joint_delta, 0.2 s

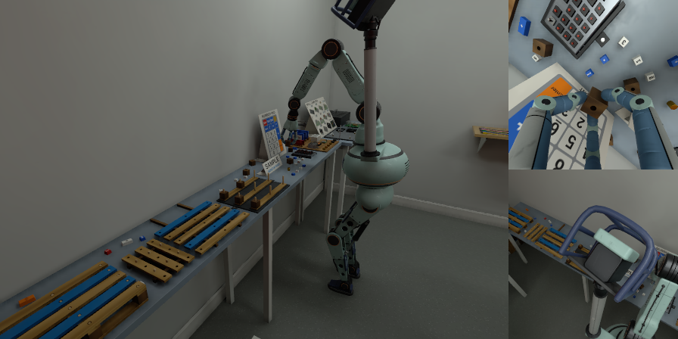R joints -6 22 123 -19 20 -83, 431 21 916, 17 -8 -98, -26 96 -13, 27, tips 0 -19 145, 20 10 146, -20 10 146. Torso joints 291. Base. Camera -328 1642 1433, 49 -79 -37, -85 -53 -2

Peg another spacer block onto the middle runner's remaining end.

R428500499481522609485t500504498i481496492m517496493
